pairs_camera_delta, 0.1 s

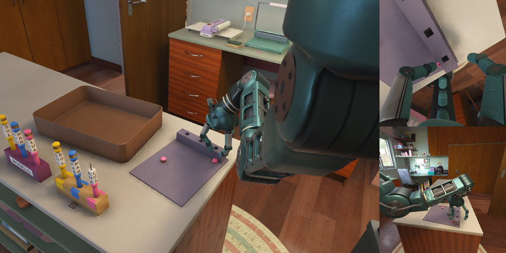R 93 70 889, -6 83 56, 99 12 -8, 58, tips 0 -24 153, 56 32 153, -20 12 153. Base. Camera 614, 6 -83 -56

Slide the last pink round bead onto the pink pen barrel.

position x=-1 y=+4 z=+2 grip=+1 index index_x=+0 index_y=+0 index_z=+0 middle middle_x=+0 middle_y=+0 middle_z=+0 | base forward=+0 left=+0 turn_left=+0.0
